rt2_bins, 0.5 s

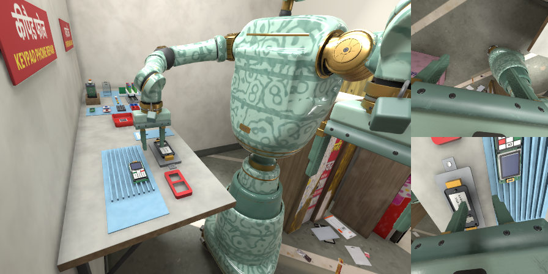R 486 -78 53, -1 -1 -100, 100 -5 -1, 48. L 342 427 198, 0 0 -100, 0 -100 0, 110. Base. Camera 650 499 373, -49 -76 -43, -86 51 8

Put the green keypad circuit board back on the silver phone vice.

0 178 178 117 128 128 128 145 128 128 128 128 128 128 0 128 128 128
